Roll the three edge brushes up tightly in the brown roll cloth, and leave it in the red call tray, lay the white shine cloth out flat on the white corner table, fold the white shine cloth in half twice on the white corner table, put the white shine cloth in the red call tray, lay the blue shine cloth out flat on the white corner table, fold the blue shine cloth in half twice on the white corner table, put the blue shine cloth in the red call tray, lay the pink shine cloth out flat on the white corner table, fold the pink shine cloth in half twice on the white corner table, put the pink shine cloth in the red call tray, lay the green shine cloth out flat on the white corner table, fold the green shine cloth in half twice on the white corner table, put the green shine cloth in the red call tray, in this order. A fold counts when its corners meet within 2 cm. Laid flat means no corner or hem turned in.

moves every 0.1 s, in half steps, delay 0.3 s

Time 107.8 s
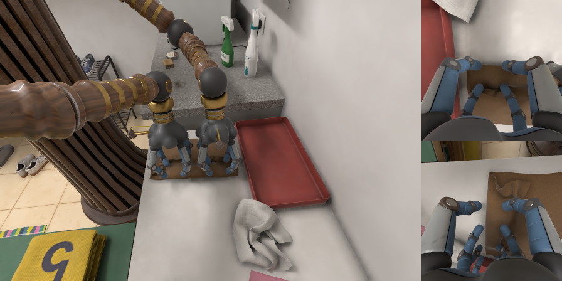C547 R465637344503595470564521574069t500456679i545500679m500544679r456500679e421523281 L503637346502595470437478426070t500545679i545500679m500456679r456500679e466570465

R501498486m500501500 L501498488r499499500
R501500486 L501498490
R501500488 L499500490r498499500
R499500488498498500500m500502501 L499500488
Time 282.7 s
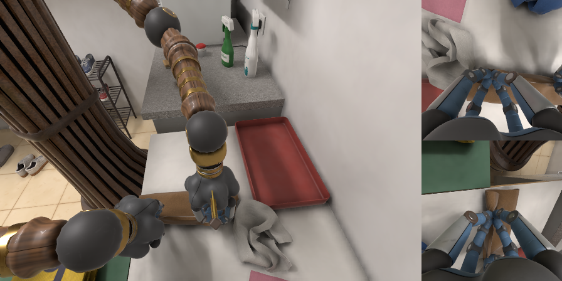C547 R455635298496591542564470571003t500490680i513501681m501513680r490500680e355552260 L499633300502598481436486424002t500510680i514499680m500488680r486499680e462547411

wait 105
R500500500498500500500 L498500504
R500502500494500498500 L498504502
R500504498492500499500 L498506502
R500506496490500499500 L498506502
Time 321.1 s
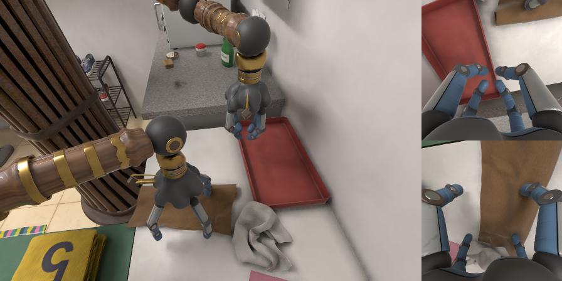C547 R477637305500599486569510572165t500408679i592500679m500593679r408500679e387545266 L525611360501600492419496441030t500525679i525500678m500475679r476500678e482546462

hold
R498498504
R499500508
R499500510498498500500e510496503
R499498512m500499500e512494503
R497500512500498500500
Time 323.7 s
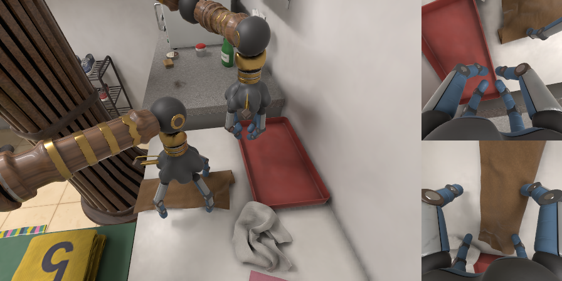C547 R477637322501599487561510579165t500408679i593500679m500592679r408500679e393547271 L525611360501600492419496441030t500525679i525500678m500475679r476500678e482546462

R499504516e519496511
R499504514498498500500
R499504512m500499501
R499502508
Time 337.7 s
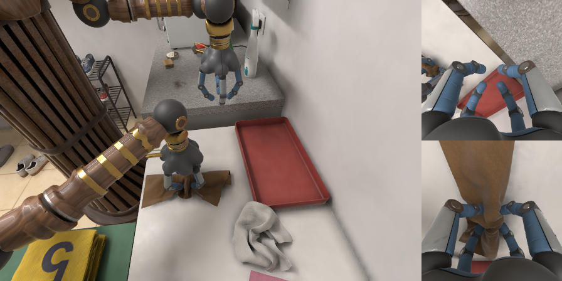C547 R475643336500600500563500578049t500465678i535503677m502534677r466497677e398583267 L506603400500600500490500600044t500532679i531500678m500469679r468500679e490553500

Rt500501500i499497500m498499500r500503500
Ri500497500
Rm498500500r500502500
Rt500501500i500497500r500502500
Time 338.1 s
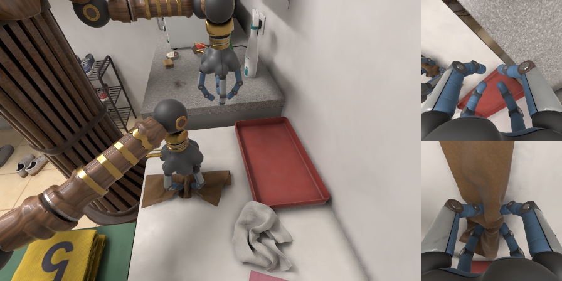C547 R475643336500600500563500578050t500465678i535503678m502534678r466498678e398583267 L506603400500600500490500600044t500532679i531500678m500469679r468500679e490553500

Rt500500501r499502500
Rm498500500
Ri500497500
hold
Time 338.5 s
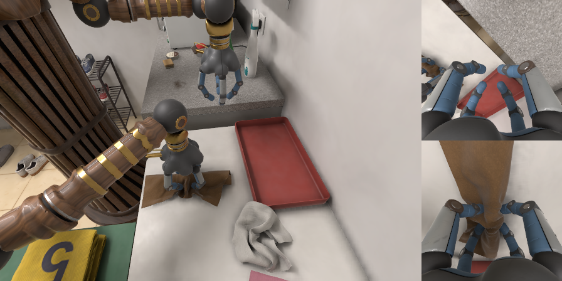C547 R475643336500600500563500578051t500465678i536503678m502536678r464498678e399583267 L506603400500600500490500600044t500532679i531500678m500469679r468500679e490553500

Rr501501500
hold
hold
hold
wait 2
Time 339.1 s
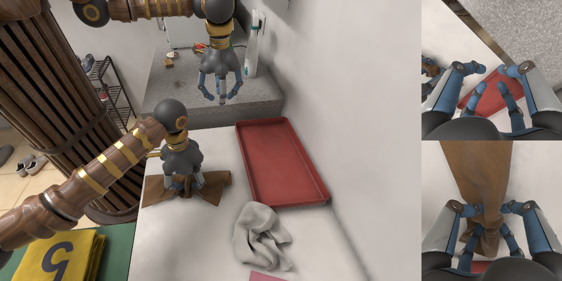C547 R475643336500600500563500578052t500465679i537502678m502536678r463499678e399582267 L506603400500600500490500600044t500532679i531500678m500469679r468500679e490553500

Ri499498500
hold
hold
hold
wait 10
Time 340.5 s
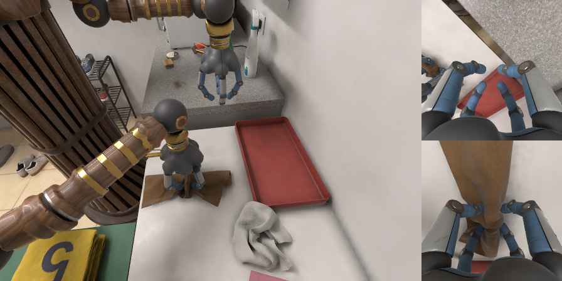C547 R475643336500600500563500578052t500465679i537502679m501536678r463499678e399582267 L506603400500600500490500600044t500532679i531500678m500469679r468500679e490553500

hold
hold
hold
hold
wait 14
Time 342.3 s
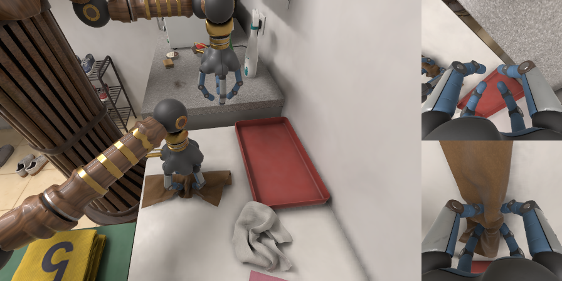C547 R475643336500600500563500578052t500465679i538502679m501536678r463499678e399582267 L506603400500600500490500600044t500532679i531500678m500469679r468500679e490553500

hold
hold
hold
hold
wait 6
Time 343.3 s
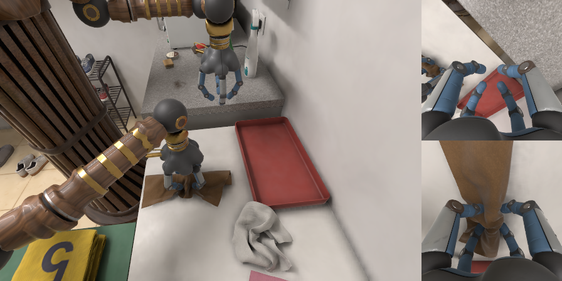C547 R475643336500600500563500578052t500465679i538502679m501536678r463499678e399582267 L506603400500600500490500600044t500532679i531500678m500469679r468500679e490553500

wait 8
Rt500501499i496498499m499497499r503501499
Rt500505498i492498498m499492498r508501498
Rt500508496i486498495m499487495r513501495
Rt500510496i485498494m498485494r514501494
Rm498486494r513502495
hold
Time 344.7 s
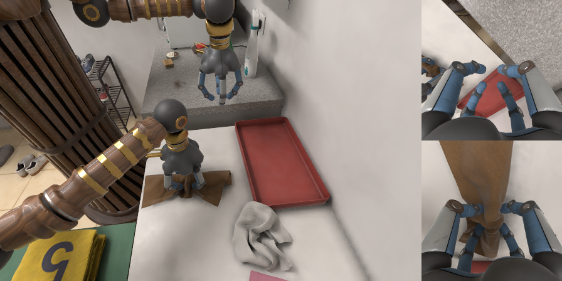C547 R475643336500600500563500578050t500465678i536502678m502535678r465498678e399583267 L506603400500600500490500600044t500532679i531500678m500469679r468500679e490553500

hold
hold
Rt500501500i499496500m497499500r501504500
Rt500504498i494496498m497493498r506504498
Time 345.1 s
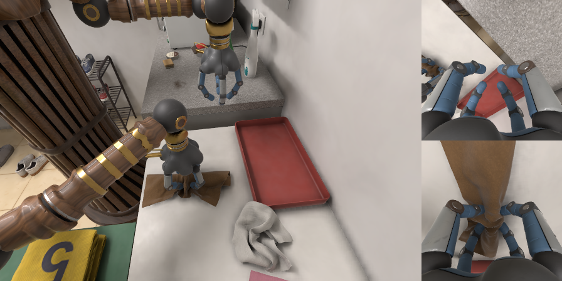C547 R475643336500600500563500578046t500467678i533504677m503532677r468496677e398582267 L506603400500600500490500600044t500532679i531500678m500469679r468500679e490553500

Rt500508497i489496496m497488496r511504496
Rm497488495
R498506502
Ri489496496
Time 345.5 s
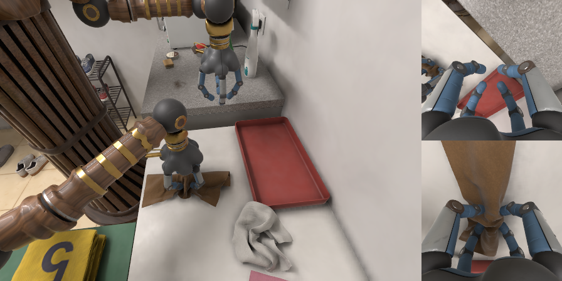C547 R475643336500600500563500578046t500467678i533504677m503532677r468496677e398582267 L506603400500600500490500600044t500532679i531500678m500469679r468500679e490553500

hold
Rt500505498i493496497m497492497r507504497
Rt500504499i495496499m497494499r505504499
Rt500503499i496496499m497495499r504504499
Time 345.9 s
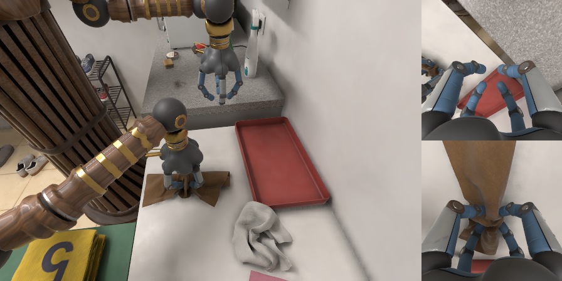C547 R475642336500600500563500578041t500469677i530504676m503530676r471496676e399582267 L506603400500600500490500600044t500532679i531500678m500469679r468500679e490553500

hold
hold
Rt500502500i497496499m497497499r502505500
hold
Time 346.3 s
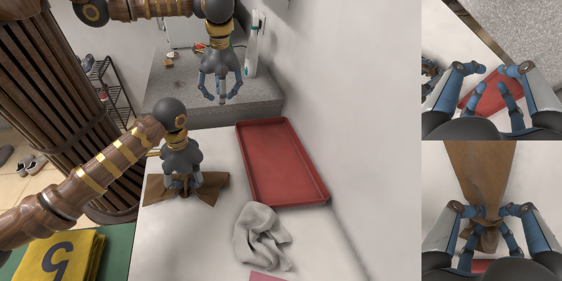C547 R475642336500600500563500578041t500469677i530504676m503529676r471495676e399582267 L506603400500600500490500600044t500532679i531500678m500469679r468500679e490553500

Rt500501500i498496500
hold
Rt500503499i496496499m497496499r503504500
Ri495496499m497495499
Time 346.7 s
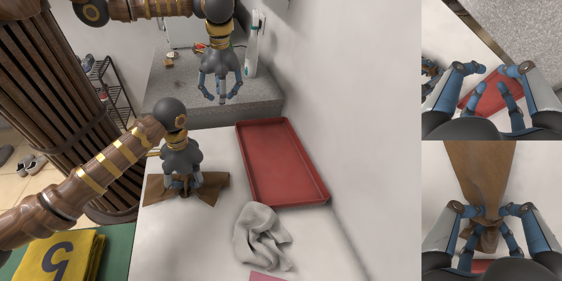C547 R475642336500600500563500578042t500469677i531504676m503530676r471496676e399582267 L506603400500600500490500600044t500532679i531500678m500469679r468500679e490553500

Rt500504499i494496498r504505499
hold
hold
Rt500502499i496496499m497496499r503504500
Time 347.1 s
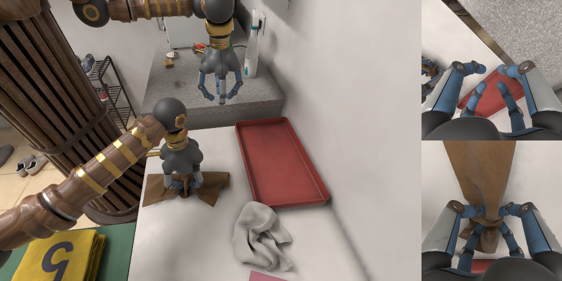C547 R475642336500600500563500578042t500468677i531504677m503530677r471495676e399582267 L506603400500600500490500600044t500532679i531500678m500469679r468500679e490553500

hold
hold
Rt500503499
R498510500
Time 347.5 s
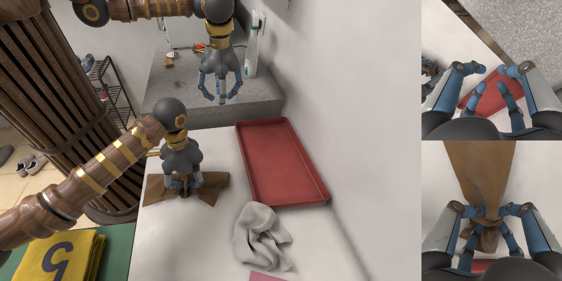C547 R475642336500600500563500578041t500469677i531504677m503530677r471496676e399582267 L506603400500600500490500600044t500532679i531500678m500469679r468500679e490553500

R498508500
R498508502
R498506502t500504499i495497498m497494498r505504498
R496504502i493497498m497493498r506504498
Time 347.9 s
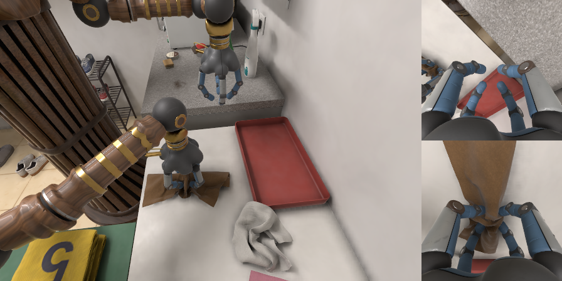C547 R476642336500600500563500578042t500469677i531503677m503530677r471496677e399582267 L506603400500600500490500600044t500532679i531500678m500469679r468500679e490553500

R496502500t500505498i492497497m497492497r507504497
R498500500t500506498i491497497m497491496r508504497
R498500500t500507498i490497496m497490496r509504497
R498498500m497490496
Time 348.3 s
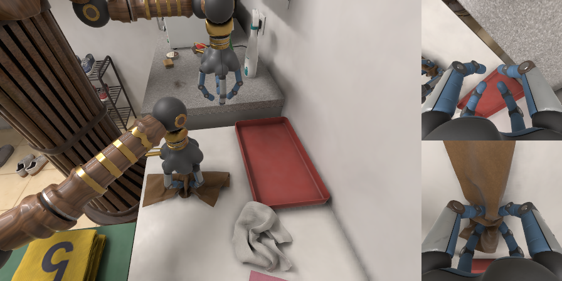C547 R475641336500600500563500578040t500469677i530503677m503529677r472496676e399582266 L506603400500600500490500600044t500532679i531500678m500469679r468500679e490553500

R498494500i490497496m497490496r510503496
R498492500t500506497m497489495
R498492500t500502499i496498499m497495498r504503499
R498492500t500499501i501499501m498500501r499503501
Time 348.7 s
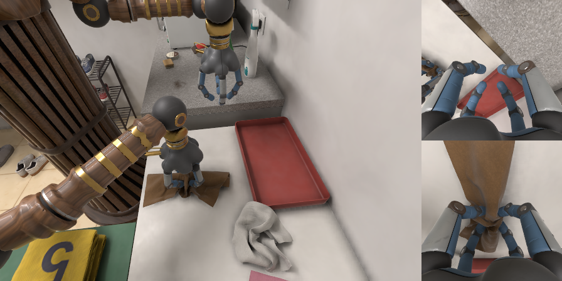C547 R475640336500600500563500578035t500473677i527503676m503527676r474496676e399581266 L506603400500600500490500600044t500532679i531500678m500469679r468500679e490553500

R498490500t500500501i500499501m498499501r501503501
R498488500t500502500i498499499m498497499r503502499
R498488502t500504499i496499498m499495498r505501498
R498490502t500504499i494499498m500494498r506500498
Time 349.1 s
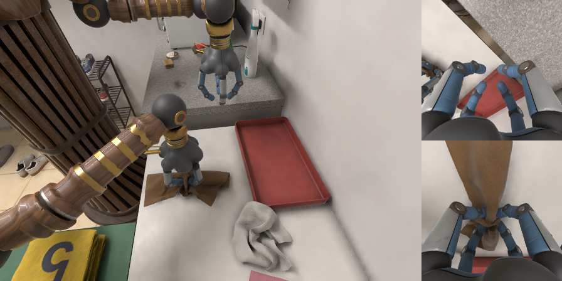C547 R475639336500600500563500578030t500474676i524501675m501524676r476498676e399581266 L506603400500600500490500600044t500532679i531500678m500469679r468500679e490553500

R498492500t500504498i494500498m500494498r506500498
R498494500t500504498i494500498m500494497r506500497
Rt500504499m500495498r505500498
Ri497500499
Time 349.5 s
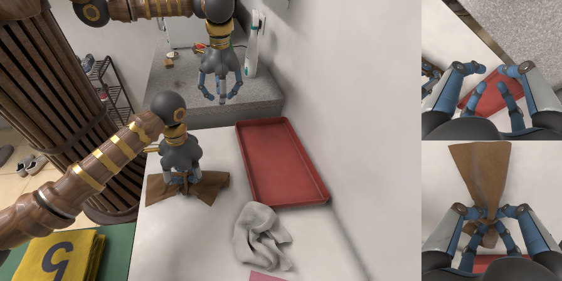C547 R475637336500600500563500578022t500478676i520500674m500519674r481500674e399580266 L506603400500600500490500600044t500532679i531500678m500469679r468500679e490553500

Ri497500499m500497499
Rt500502499m500496499r503501499
Ri497500499
Ri498500500
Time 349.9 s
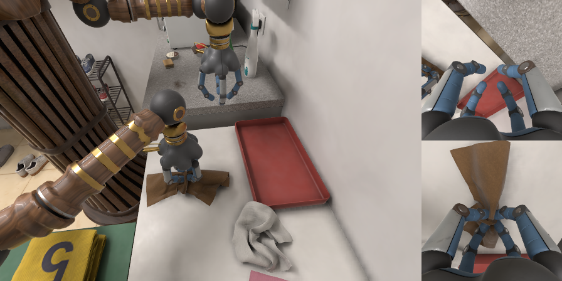C547 R475636336500600500563500578015t500481675i516500673m500516673r485499673e399580266 L506603400500600500490500600044t500532679i531500678m500469679r468500679e490553500

Rt500501500m499497499r502501500
R498498500i499500500m499498499
Rt500500501i500500501m500499500r501501500
Ri501500501m500500501r500501500
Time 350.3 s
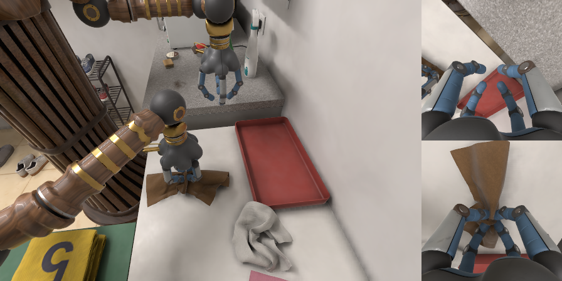C547 R475636336500600500563500578013t500482674i515500673m501515674r485499673e399580266 L506603400500600500490500600044t500532679i531500678m500469679r468500679e490553500

Rt500499501i503500501m500502501r498501501
Rt500498501i504500502m499502501r497500502
Rt500497502i504500503m499503502r496500503
Ri504500503m500503502r496500503
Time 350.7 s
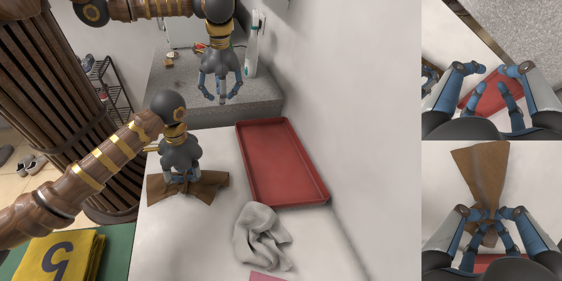C547 R475636336500600500563500578015t500481676i516500674m501516675r485500674e399580266 L506603400500600500490500600044t500532679i531500678m500469679r468500679e490553500

Rm500503502
Rr498500501
hold
Ri501500500
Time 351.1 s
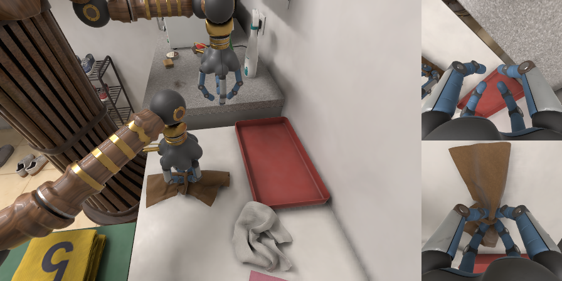C547 R475636336500600500563500578021t500478678i521500677m500519677r480500677e399580266 L506603400500600500490500600044t500532679i531500678m500469679r468500679e490553500

Rt500499501m500501501
Ri501500501r499500501
Ri501500501
hold
Rt500501500
hold
hold
hold
Rr501500500
hold
Ri499500500
hold
hold
Rm500499500
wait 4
Rt500501500
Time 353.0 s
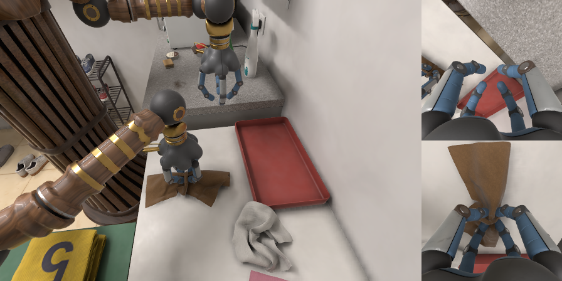C547 R475636336500600500563500578022t500479679i522500679m500521679r479500679e399580266 L506603400500600500490500600044t500532679i531500678m500469679r468500679e490553500

hold
hold
hold
Rr501500500
hold
hold
hold
Ri499500500
Rm500499500
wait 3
R498502500
R498506500
R498508500
R498508500
R498510500t500501500
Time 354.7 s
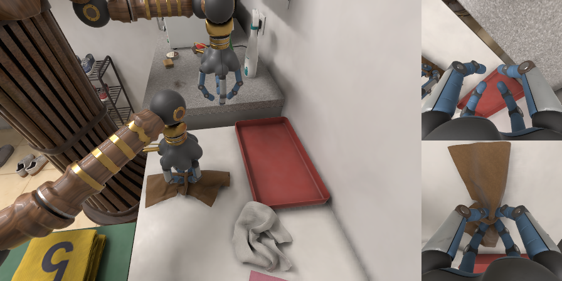C547 R475637336500600500563500578021t500479679i521500679m500520679r480500679e399580266 L506603400500600500490500600044t500532679i531500678m500469679r468500679e490553500

R498510500
R498498500
hold
hold
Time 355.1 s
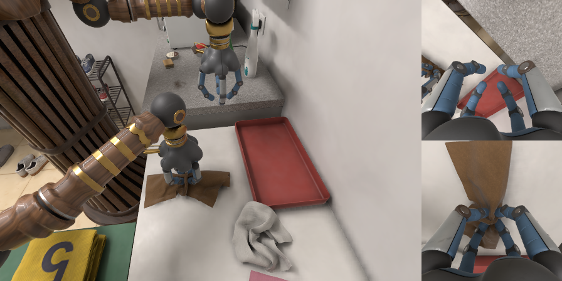C547 R475638336500600500563500578022t500479679i521500679m501520679r479499679e399581266 L506603400500600500490500600044t500532679i531500678m500469679r468500679e490553500

hold
hold
hold
hold
